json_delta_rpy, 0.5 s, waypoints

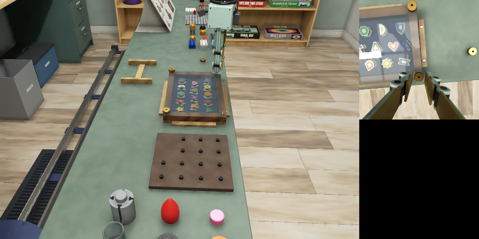R 978 -227 63, 0 0 -100, 87 49 0, 31. Base. Camera 124 -867 589, 57 57 -60, 70 -71 0

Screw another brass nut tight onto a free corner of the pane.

{"arm": {"position": {"x": 0.0, "y": -0.2, "z": 0.2}, "rotation": {"roll": 0.0, "pitch": 0.0, "yaw": 44.1}}, "base": {"forward": 0.1, "left": 0.1, "turn_left": 0.0}}
